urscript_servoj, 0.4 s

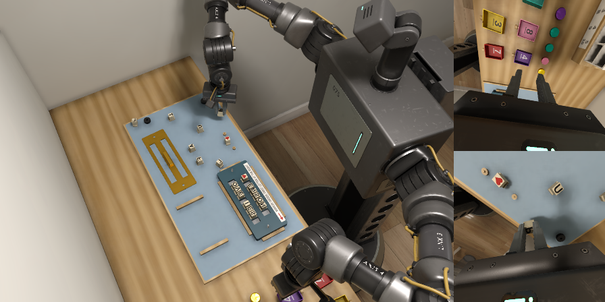R joints 112 54 -124 137 -71 -2 -74, 371 -344 893, 1 -1 -100, 89 -46 1, 16. L joints 128 49 -122 128 -74 18 83, 419 330 998, 0 0 -100, 99 13 0, 31. Torso joints 696. Base. Camera 655 539 2061, -18 -51 -84, -94 34 -1
servoj([1.9612, 0.9436, -2.1558, 2.3867, -1.2314, -0.0387, -1.2935]) # right
rq_move(218) # right
servoj([2.2300, 0.8503, -2.1256, 2.2409, -1.2829, 0.3059, 1.4494]) # left
rq_move(184) # left
set_torso([0.696])
set_base([0.000, 0.000, 0.0000])

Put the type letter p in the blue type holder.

servoj([1.9607, 0.7804, -2.1031, 2.4260, -1.2053, -0.0024, -0.6390]) # right
rq_move(255) # right
servoj([2.2306, 0.8526, -2.1262, 2.2411, -1.2832, 0.3056, 1.4473]) # left
set_base([0.000, 0.000, 0.0002])
